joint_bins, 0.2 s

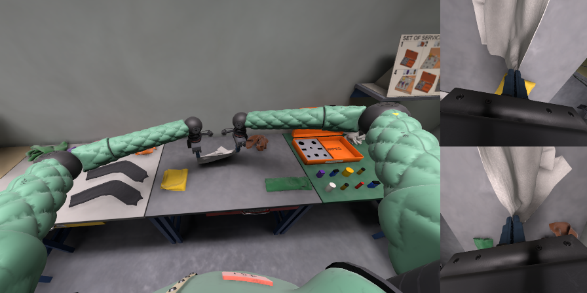R joints 83 42 -103 103 80 -73 -33, 754 -166 947, 0 0 -100, 99 11 0, 2. L joints 65 35 -80 104 69 -90 -16, 729 70 950, -1 0 -100, -99 -11 1, 2. Torso joints 819. Base. Head -5 44. Camera 148 -8 1581, 71 -6 -70, -9 -100 0

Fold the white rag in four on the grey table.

137 130 129 132 135 123 135 0 135 129 132 129 135 121 120 0 127 128 128 128 128 128
